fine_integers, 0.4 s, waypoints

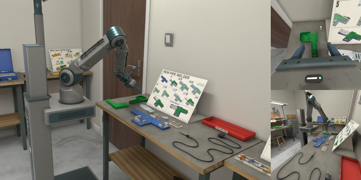R 569 17 111, 72 8 -69, 10 -99 -1, 81. Base. Camera -381 -1398 575, 53 80 -26, 84 -54 4
56897,1691,11109,-28387,-1425,-12261,8085,0,0,0

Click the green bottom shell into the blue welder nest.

57319,2253,10665,-28206,-1463,-12809,8085,-3,0,1
